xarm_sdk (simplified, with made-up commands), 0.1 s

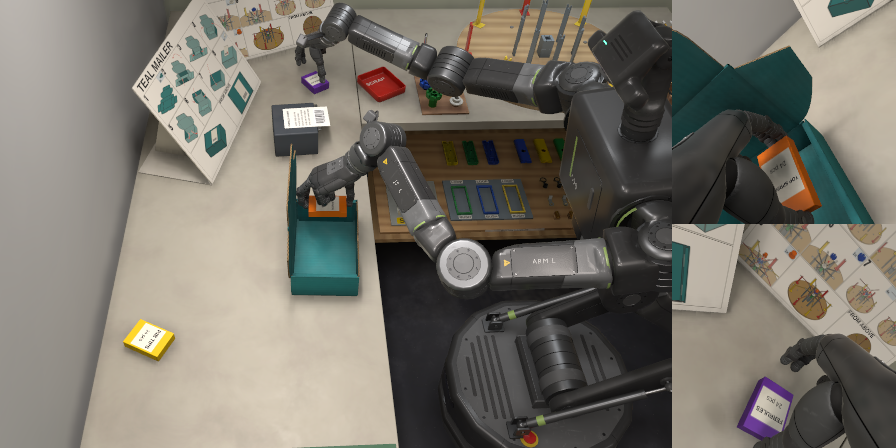R 622 -652 821, -1 0 -100, 54 -84 -1, 87, tips 15 -4 124, 24 97 125, 6 98 126, -10 40 66, -21 39 59. L 602 -109 863, 0 0 -100, -100 6 0, 78, tips 16 -1 124, 24 -95 126, 6 -94 126, -10 -42 56, -22 -42 51. Base. Camera 664 887 1922, -5 -66 -75, -100 5 2
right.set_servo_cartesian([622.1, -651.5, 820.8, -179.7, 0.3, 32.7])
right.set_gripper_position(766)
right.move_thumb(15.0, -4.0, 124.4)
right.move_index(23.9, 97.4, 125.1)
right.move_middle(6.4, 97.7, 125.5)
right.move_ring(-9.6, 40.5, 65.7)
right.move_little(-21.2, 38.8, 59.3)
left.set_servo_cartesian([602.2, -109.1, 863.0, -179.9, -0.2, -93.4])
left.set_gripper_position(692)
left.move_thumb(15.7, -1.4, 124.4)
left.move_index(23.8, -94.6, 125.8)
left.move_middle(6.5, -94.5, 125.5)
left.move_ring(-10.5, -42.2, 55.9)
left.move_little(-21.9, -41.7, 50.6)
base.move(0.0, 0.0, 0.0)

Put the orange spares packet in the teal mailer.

right.set_servo_cartesian([622.1, -651.8, 820.9, -179.7, 0.3, 32.7])
right.set_gripper_position(767)
right.move_thumb(15.1, -3.9, 124.3)
right.move_index(23.8, 97.2, 125.3)
right.move_middle(6.3, 97.1, 125.1)
right.move_ring(-9.7, 40.6, 64.9)
right.move_little(-20.9, 38.8, 59.2)
left.set_servo_cartesian([602.5, -111.1, 837.8, -180.0, -0.2, -93.5])
left.set_gripper_position(562)
left.move_thumb(16.1, -13.2, 124.7)
left.move_index(23.6, -88.9, 126.6)
left.move_middle(6.3, -88.1, 125.4)
left.move_ring(-10.7, -42.5, 55.7)
left.move_little(-21.5, -41.7, 50.5)
base.move(0.0, -0.1, 0.0)
